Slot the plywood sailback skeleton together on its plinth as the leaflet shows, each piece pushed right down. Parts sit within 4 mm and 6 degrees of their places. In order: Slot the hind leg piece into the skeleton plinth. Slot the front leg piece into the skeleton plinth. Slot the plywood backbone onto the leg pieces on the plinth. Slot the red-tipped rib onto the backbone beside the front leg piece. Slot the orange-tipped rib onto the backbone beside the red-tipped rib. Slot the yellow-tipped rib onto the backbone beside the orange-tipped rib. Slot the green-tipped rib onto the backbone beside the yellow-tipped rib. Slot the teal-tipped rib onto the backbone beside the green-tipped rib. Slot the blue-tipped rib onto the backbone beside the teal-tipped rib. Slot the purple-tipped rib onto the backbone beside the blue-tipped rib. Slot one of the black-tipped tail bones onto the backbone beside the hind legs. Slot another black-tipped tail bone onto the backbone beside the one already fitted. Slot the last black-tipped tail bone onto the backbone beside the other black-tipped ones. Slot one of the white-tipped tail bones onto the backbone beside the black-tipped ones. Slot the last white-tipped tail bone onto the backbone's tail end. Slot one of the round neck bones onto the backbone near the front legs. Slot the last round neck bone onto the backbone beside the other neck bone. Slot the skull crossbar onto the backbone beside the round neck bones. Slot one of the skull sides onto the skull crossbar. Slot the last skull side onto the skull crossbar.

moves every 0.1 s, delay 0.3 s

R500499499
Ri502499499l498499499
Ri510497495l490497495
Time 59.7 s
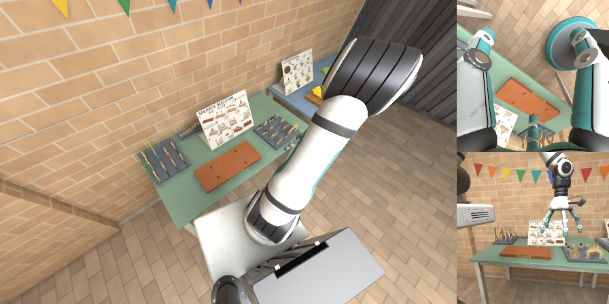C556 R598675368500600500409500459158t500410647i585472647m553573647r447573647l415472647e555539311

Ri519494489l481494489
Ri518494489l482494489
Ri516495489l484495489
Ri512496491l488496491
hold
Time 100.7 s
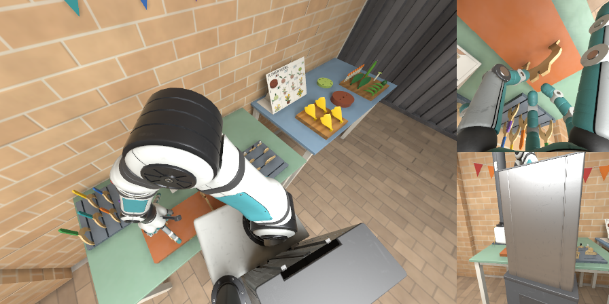C556 R428685291496600505413499450028t500478646i611464631m513518647r487517646l388464630e490539283

R489451564499528499500
R489453564500528499500
R489457564500528500500
R489467564500528500500
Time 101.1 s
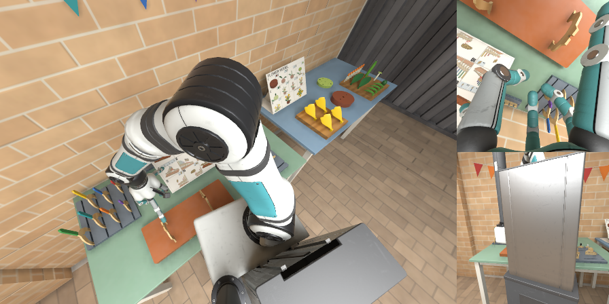C556 R424663316499600503401499487028t500478646i611464631m513518647r487518646l388464630e499536290

R490481564500528500500
R489492563500528500500
R489497563500528500500
R490499563500528500500
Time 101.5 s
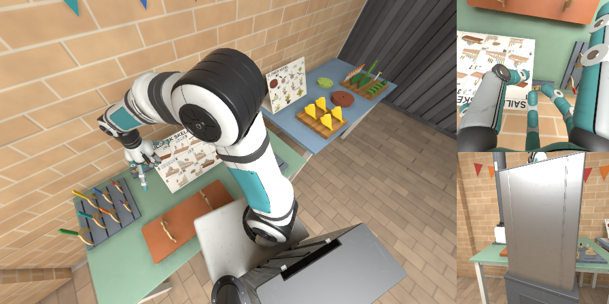C556 R419650341500600502403500524028t500478646i611464631m513518647r487518646l388464630e499537296

R491500563500527501500
R490504562500527501500
R490512562500527501500
R491523557500525501500
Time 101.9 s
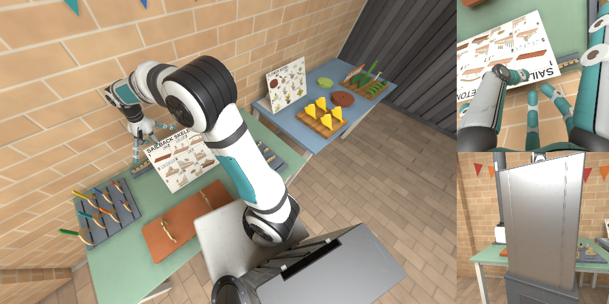C556 R414649372501600501424500566028t500478646i611464631m513518647r487518646l388464630e488548313

R493535548501522501500
R495543534501516501500
R498547518501508501500
R499548506501503501500
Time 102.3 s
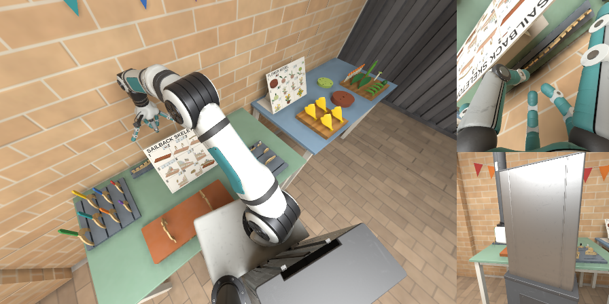C556 R409658396501600499454501589028t500478646i611464631m513518647r487518646l388464630e480566328

R500548501
R501548499
R502548499
R502544498500492500500
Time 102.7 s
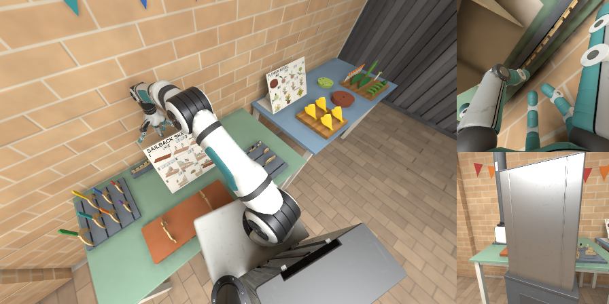C556 R408679402500600500462500592028t500478646i611464631m513518647r487518646l388464630e475579335

R502538498500480500500
R502528498501478501500
R502516498501487501500
R502506499500495501500
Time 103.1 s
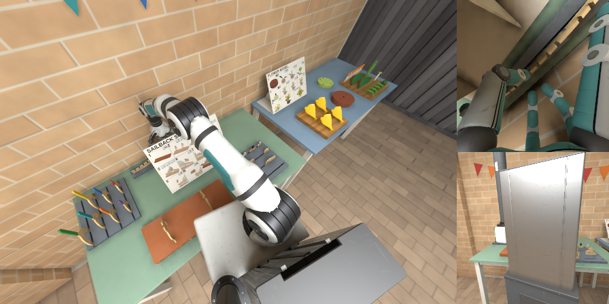C556 R409699401501600499449501586028t500478646i611464631m513518647r487518646l388464630e472589337

R502501499500499500500
R501499500
hold
hold
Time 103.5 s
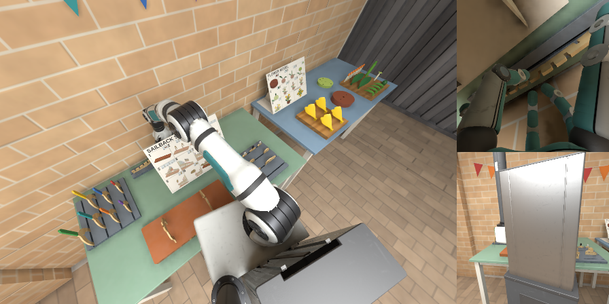C556 R409704401500600500439500579028t500478646i611464631m513518647r487518646l388464630e472591338

hold
hold
R502497499
hold
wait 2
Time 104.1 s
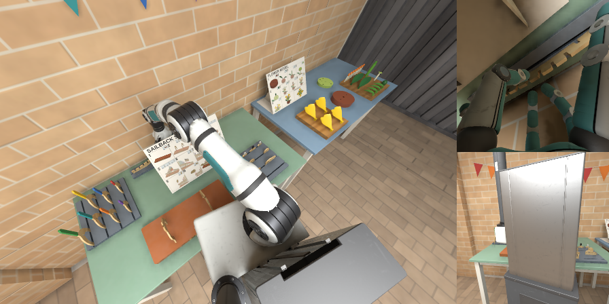C556 R409704401500600500439500579028t500478646i611464631m513518647r487518646l388464630e472591338

R500502499t500501500i502499498m499499500r501499500l499500499
R500506499t500504500m497496500r503497500
R500512499
R500516500500499501500t500504500m497496500r503496500
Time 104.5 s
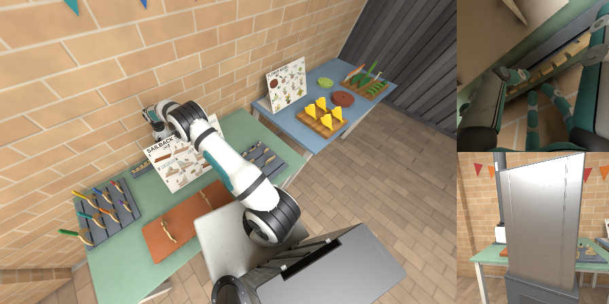C556 R409704401500600500439500579028t500478646i611464631m513518647r487517646l389464630e472591338

R500515499t500504500m497496500r503496500
R501509499t500504500m497496500r503496500
Rt500504501m497495500r503496500
Rt500504501m496495500r503496500
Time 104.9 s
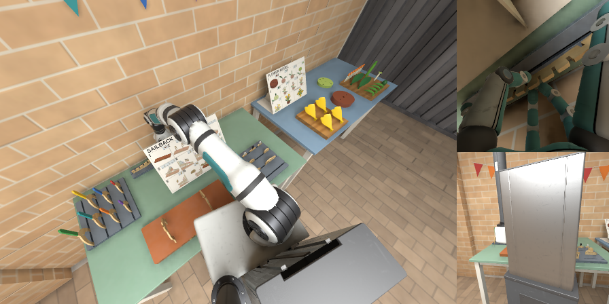C556 R408710401500600500438500579017t500483646i611464631m510513647r490513647l389464631e471596339

R501499500t500505500m496495499r503496500
Rt500506500m495494501r503495500
Rt500501500m496495502r504495501
R502498499t500502498m497497497
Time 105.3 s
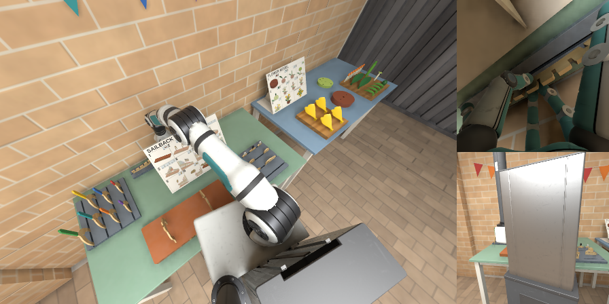C556 R408711401500600500438500579007t500488647i611464631m507509648r493509647l389464631e471596339

R502497499t500512492i499500500m491489489r508491492l499500499
R501494500t500522485i497501503m487483482r513484484l502501502
R501490500t500527480i494502505m484479479r516481479l505501504
R502487499t500525481i494502505m484479481r515481481l506502505
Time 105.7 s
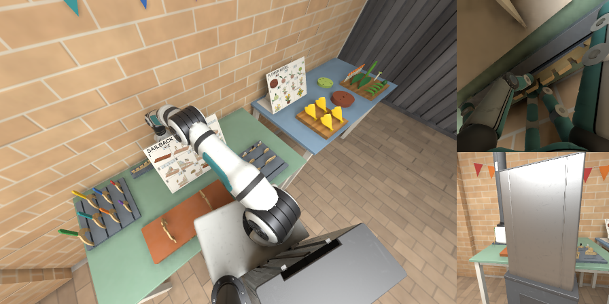C556 R408711401500600500438500579004t500489647i611464631m506507649r494507649l390464632e471596339

R502487499t500524483i494502504r515481483l506502505
R501490499i495502504l506502504
R501495499i496501503
R501497500i495501503l503501502
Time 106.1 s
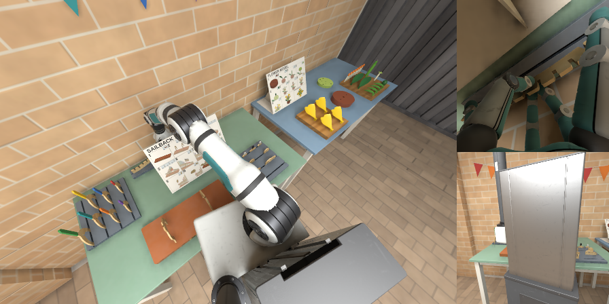C556 R408707401499600500438500579002t500491645i603467637m505507647r494507647l396466637e471593338

Ri498500501l505502503
Rl506502504
R501498499i498501501l505501503
R501495499500501500500
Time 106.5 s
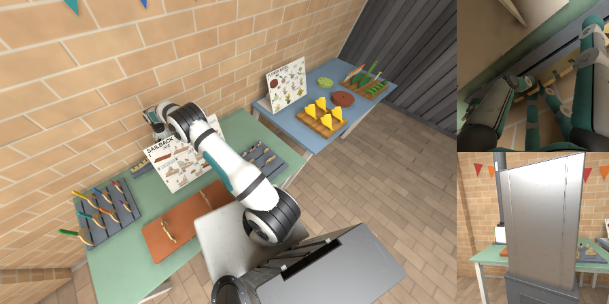C556 R408706401500600500438500579002t500491646i598468641m505507647r494507647l400468640e471592338

R501489500500503500500i496501502
R500475502500510500500i496501502
R499462503500516500500
R499454502500512500500i496501502l501501500
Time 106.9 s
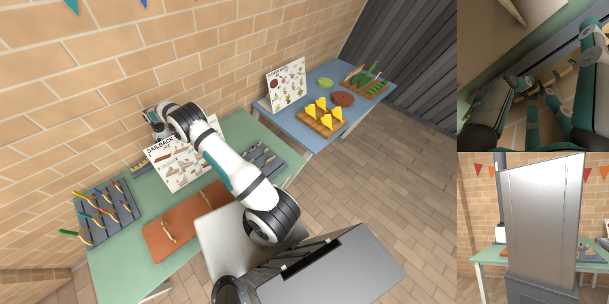C556 R408704401500600500440500580002t500491646i596469642m505507647r494507647l406469643e472591338

R501450500
R502448498i497501501l501501501
R504448497500499500500i498501501r515481483l503501501
R507448493500497500500
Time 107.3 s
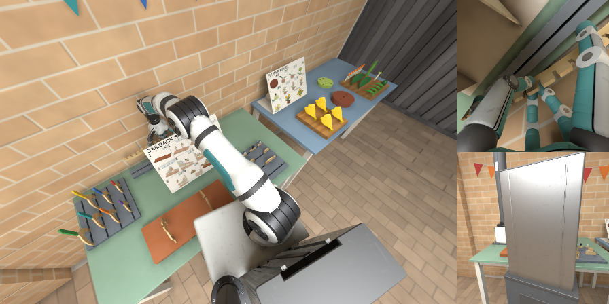C556 R407686402500600500453500588002t500492646i592470644m505507647r494507647l407470643e474582335

R511448489500494500500
R515448485499492500500
R517449483499492500500
R516452484500493499500
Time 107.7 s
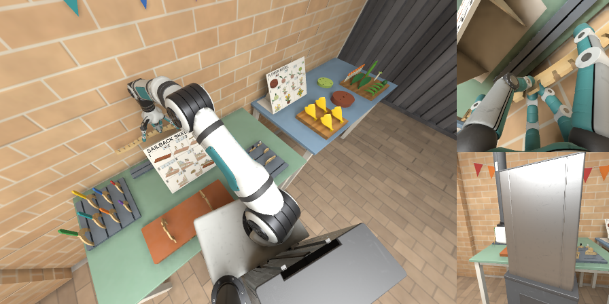C556 R410663399499600501449499586002t500492646i590471645m505507647r494507647l410471645e479569330

R513458487500494499500
R508472492499496500500
R504485496499498500500
R503494498t500524483i499500500m484478481r515482484l501500501
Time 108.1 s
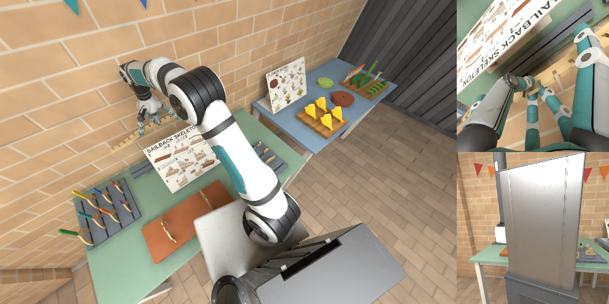C556 R415643393500600501440499580002t500492646i590471645m505507647r494507647l410471645e486556323

R502497499
hold
hold
B499502500
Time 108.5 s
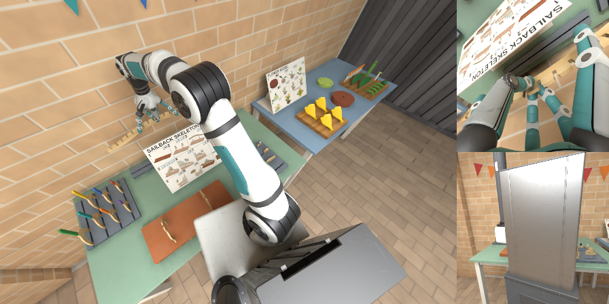C556 R416640392500600500439500579002t500492646i589471645m505507648r494507647l411471645e488554322

Rm484477480 B497506500
B493513500
B490520500
B487526501
B484531501
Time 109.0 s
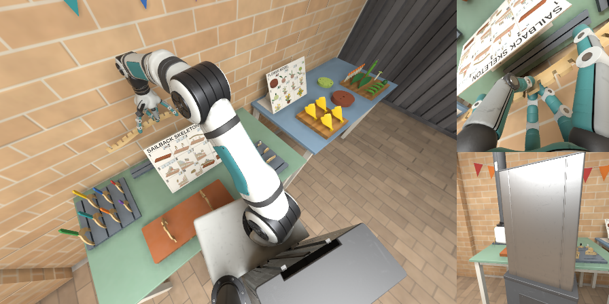C556 R416640392500600500439500579002t500492646i589471645m505507648r494507647l411471645e487554321

B481536500
B478541500
B477544501
B476547501
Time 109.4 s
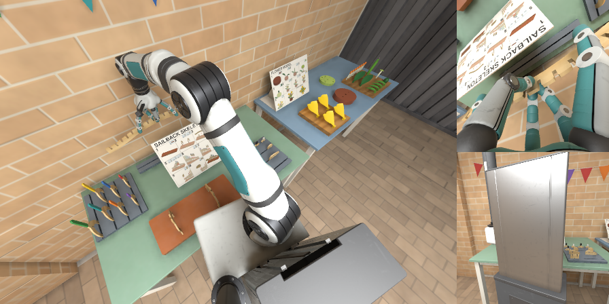C556 R416640391500600500439500579002t500492646i589471645m505507648r494507647l411471645e486554319

B475549501
B474549501
Rm483477479 B475548501
B475547501
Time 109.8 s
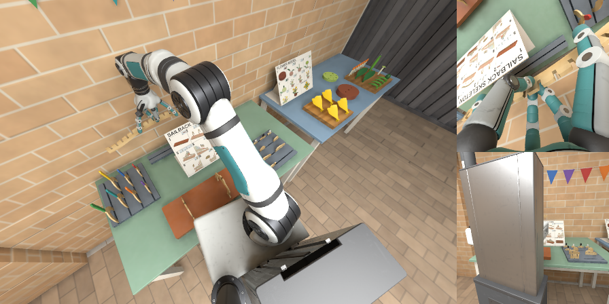C556 R416640392500600500439500579002t500492646i589471645m505507648r494507647l411471645e485554319

B476545501
B478542501
B481538500
B483533500
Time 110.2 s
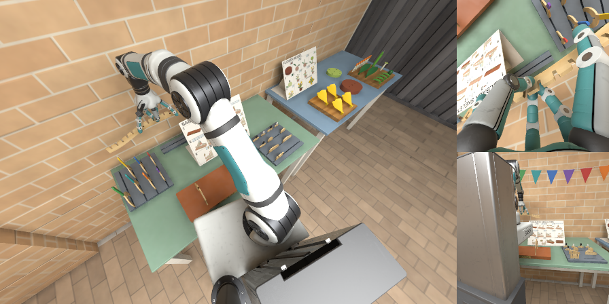C556 R417640392500600500439500579002t500492646i589471645m505507648r494507647l411471645e486554320

Rr515483485 B486528501
B489522501
B492515500
B496508500
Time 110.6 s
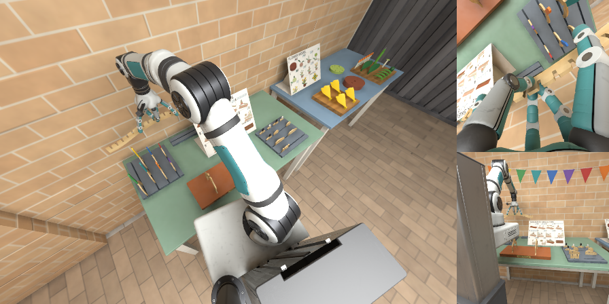C556 R417640392500600500439500579002t500492646i589471645m505507648r494507647l411471645e487554321

hold
hold
hold
hold
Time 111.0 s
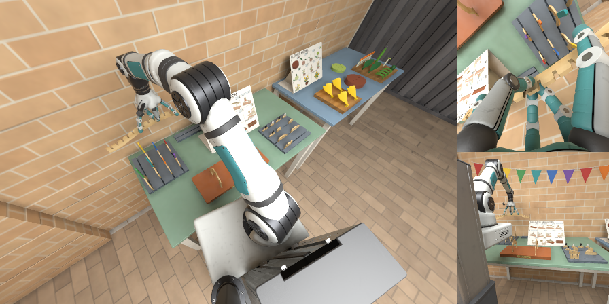C556 R417639392500600500439500579002t500492646i589471645m505508648r494508647l411471645e488554323

hold
hold
hold
R505499499500501500500
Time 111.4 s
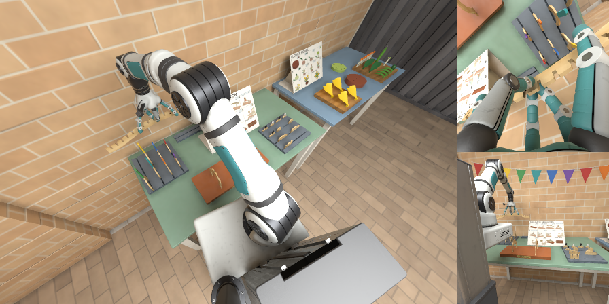C556 R416640392500600500439500579002t500492646i589471645m505508648r494508647l411471645e488554322

R511499497500504500500
R524498493500510500500
R538498490500517501500
R550498488500523501500t499524482m482477478
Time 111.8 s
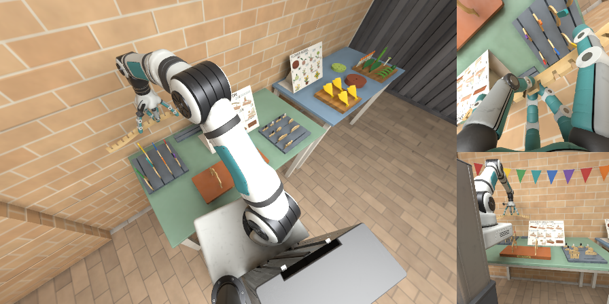C556 R418640391500600500441500581002t500492646i589471645m505508648r494508647l411471645e489553321

R556498486500526500500
R557498485500528499500
R555499485500529499500
R552499487500529500500
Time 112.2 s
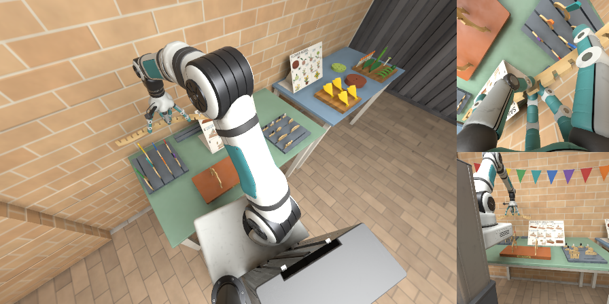C556 R437640386499600500469499595002t500492646i589471645m505508648r494508647l411471645e501542314

R550499488500529500500
R547499488499529500500
R544499488499529500500
R541498489500528499500
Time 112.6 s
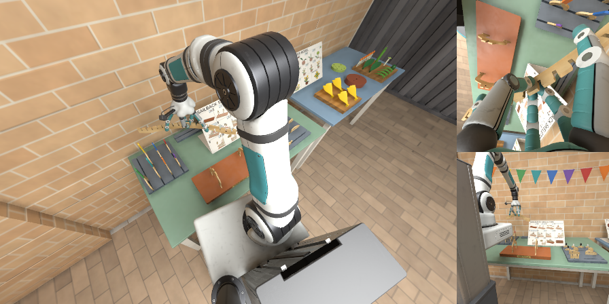C556 R460640381499600501513499599002t500492646i589471645m505508648r494508647l411471645e514535304

R539498490500528499500
R536499491500529499500
R534499491500529500500t499523483r515484486
R531499492500529500500
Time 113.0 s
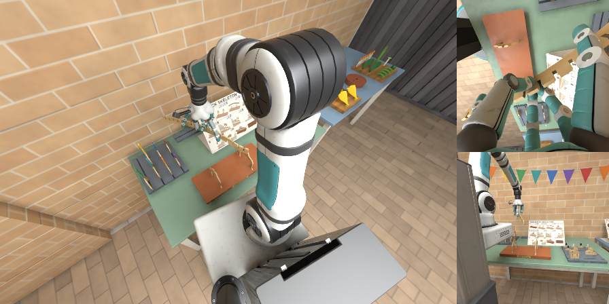C556 R477639376499600501553500584002t500492646i589471645m505508648r494508647l411471645e522531296

R528500493500529499500t499523482m482476477
R526504493500528499500t499523482
R524508494500528500500t499523483
R521516494500529500500
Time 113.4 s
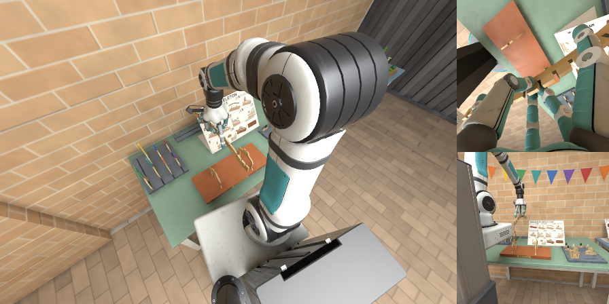C556 R491640373500600501585499553002t500492645i589471645m505508648r494508647l411471645e526530290

R519524495500529499500
R517531496500529499500
R515535496500529499500
R513536496500529500500t499523483
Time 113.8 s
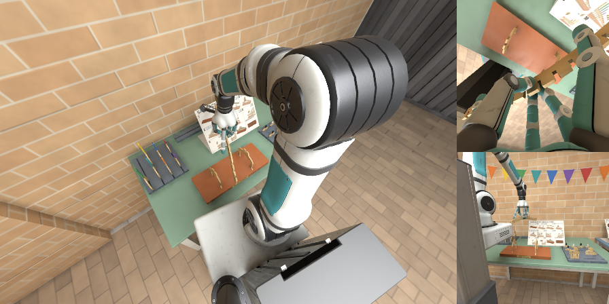C556 R500647371501600501599499512002t500492645i589471645m505508648r494508648l411471645e527530289

R511536497501528500500t499523483
R509537497501528499500t499523483
R507537498500529499500t499523483
R505535499500529500500t499523483
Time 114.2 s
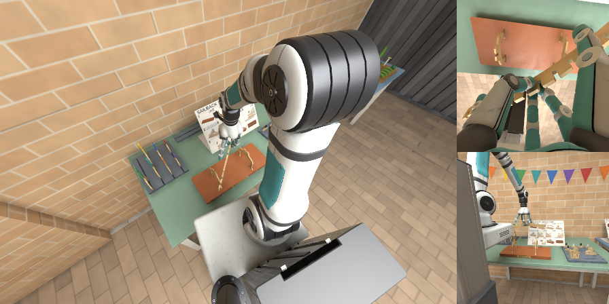C556 R505661369501600500597499474002t500492645i589471645m505508648r494508648l411471645e526531295

R504533499501528500500t499523483m482475476
R503527498501524500500t499522483
R502519498500519500500t499522483
R501511499500512500500t498523483
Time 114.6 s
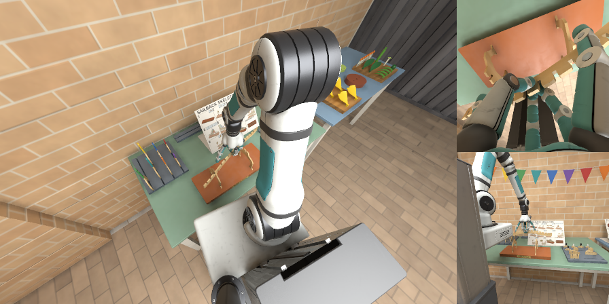C556 R507679369502600499573498432002t500492645i589471645m505508648r494508648l411471645e522535309

R501505499501506500500t498523483
R501501499501502500500t498522484
R501499499t498522484
Rt498522484
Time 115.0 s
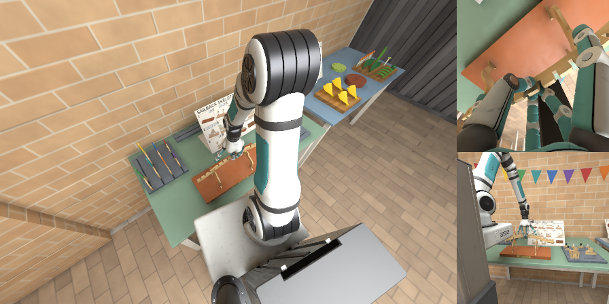C556 R507685368502600499558498419002t500492645i589471645m505508648r494508648l411471645e521537314

Rt498522484
R501499499t498522484
Rt498522484
Rt498522484
R501500499t498522484m481475476
Rt498522484
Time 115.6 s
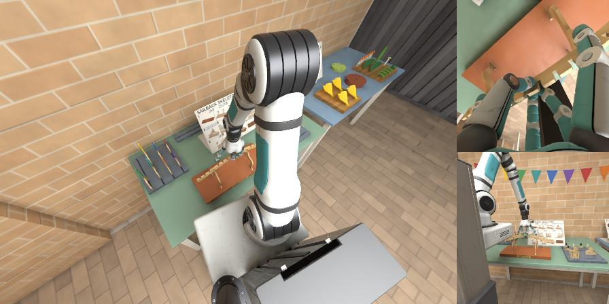C556 R507685368502600499558498418002t500492645i589471645m505508648r494508648l411471645e521537315

Rt498522484
Rt498522484
Rt498522484
R501499500499500499500t498522484
R500500501496500497500t498522484
R500500501496499497500t498522484m481475475
R501500501t498522484
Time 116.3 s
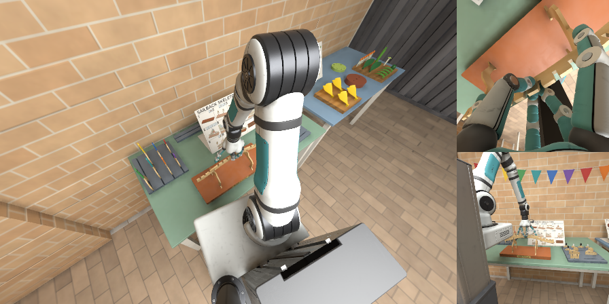C556 R507685368503600499558497418002t500492645i589471645m505508648r494508648l411471645e521538315

R501501500t498522484
R501503499t498522484
R501505499t498522484r516484486
R501505499t498522484
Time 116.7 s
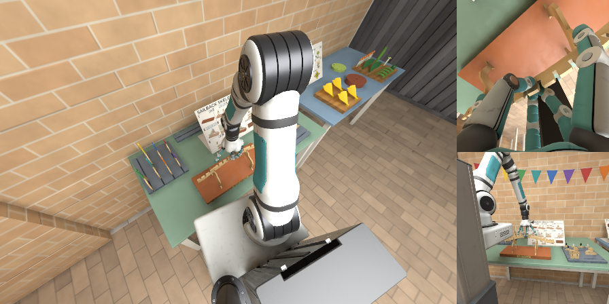C556 R507686369506600495558493419002t500492645i589471645m505508648r494508648l411471645e520539317

R501504500t498522484
R501504500t498522484
R501505499t498522484
R501505499t498522484
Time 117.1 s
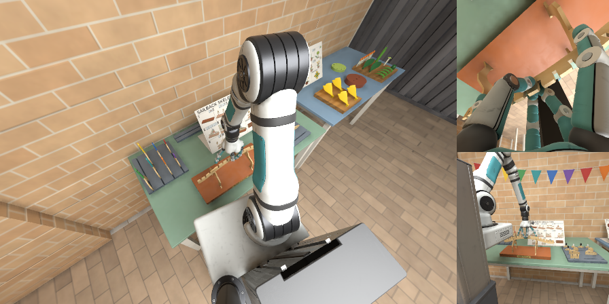C556 R507688369506600495558493419002t500492645i589471645m505508648r494508648l411471645e519540319

R501505499t498522484
R501505500t498522484
R501505499t498522484
R501505499t498522484
